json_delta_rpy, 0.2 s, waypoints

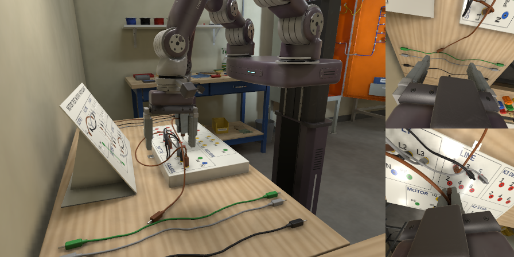R 402 40 925, -1 0 -100, 51 -86 0, 12. L 510 317 990, 7 7 -99, -100 2 -7, 94. Base. Camera 635 876 1210, -29 -90 -31, -95 32 -3

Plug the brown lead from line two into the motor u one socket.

{"right": {"position": {"x": -0.3, "y": 0.0, "z": -0.5}, "rotation": {"roll": 0.1, "pitch": 0.1, "yaw": 0.1}, "grip": 0.00}, "left": {"position": {"x": 20.9, "y": 18.3, "z": -48.0}, "rotation": {"roll": -3.8, "pitch": 3.8, "yaw": -0.7}}, "base": {"forward": 0.1, "left": -0.6, "turn_left": 0.0}}
